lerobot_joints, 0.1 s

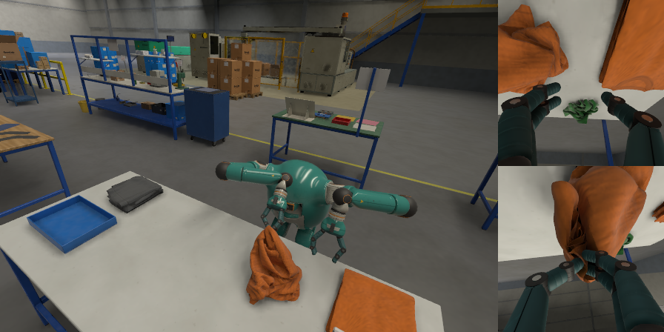R joints 138 42 -71 121 64 -101 16, 497 36 209, 76 7 -65, -3 100 8, 0, tips 0 -5 141, 12 9 145, -12 9 145. L joints 143 97 -85 120 97 -85 -36, 508 282 205, 43 -1 -90, 1 100 0, 60, tips 0 39 145, 12 -38 147, -12 -38 147. Torso joints 330. Base. Camera 1249 334 909, -78 -43 -45, -50 86 5
{"right_j1.pos": 137.6, "right_j2.pos": 42.0, "right_j3.pos": -71.0, "right_j4.pos": 120.9, "right_j5.pos": 64.3, "right_j6.pos": -100.8, "right_j7.pos": 16.0, "right_grip.pos": 0, "right_thumb_x.pos": 0.0, "right_thumb_y.pos": -4.7, "right_thumb_z.pos": 141.2, "right_index_x.pos": 11.5, "right_index_y.pos": 9.2, "right_index_z.pos": 145.2, "right_middle_x.pos": -11.5, "right_middle_y.pos": 8.6, "right_middle_z.pos": 144.9, "left_j1.pos": 143.4, "left_j2.pos": 96.8, "left_j3.pos": -84.8, "left_j4.pos": 120.1, "left_j5.pos": 97.3, "left_j6.pos": -84.9, "left_j7.pos": -35.8, "left_grip.pos": 47, "left_thumb_x.pos": 0.0, "left_thumb_y.pos": 39.0, "left_thumb_z.pos": 145.3, "left_index_x.pos": 11.5, "left_index_y.pos": -37.8, "left_index_z.pos": 146.7, "left_middle_x.pos": -11.5, "left_middle_y.pos": -37.8, "left_middle_z.pos": 146.9, "t1.pos": 330.4, "forward.pos": 0.0, "left.pos": 0.0, "turn_left.pos": 0.0}

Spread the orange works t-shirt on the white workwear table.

{"right_j1.pos": 143.4, "right_j2.pos": 44.6, "right_j3.pos": -71.6, "right_j4.pos": 119.8, "right_j5.pos": 66.5, "right_j6.pos": -100.1, "right_j7.pos": 14.3, "right_grip.pos": 0, "right_thumb_x.pos": 0.0, "right_thumb_y.pos": 14.9, "right_thumb_z.pos": 129.4, "right_index_x.pos": 11.5, "right_index_y.pos": -11.6, "right_index_z.pos": 134.2, "right_middle_x.pos": -11.5, "right_middle_y.pos": -10.4, "right_middle_z.pos": 135.2, "left_j1.pos": 143.4, "left_j2.pos": 96.8, "left_j3.pos": -84.8, "left_j4.pos": 120.1, "left_j5.pos": 97.4, "left_j6.pos": -84.9, "left_j7.pos": -35.8, "left_grip.pos": 48, "left_thumb_x.pos": 0.0, "left_thumb_y.pos": 39.4, "left_thumb_z.pos": 145.3, "left_index_x.pos": 11.5, "left_index_y.pos": -38.2, "left_index_z.pos": 146.7, "left_middle_x.pos": -11.5, "left_middle_y.pos": -38.1, "left_middle_z.pos": 146.9, "t1.pos": 330.1, "forward.pos": 0.1, "left.pos": 0.1, "turn_left.pos": 0.0}
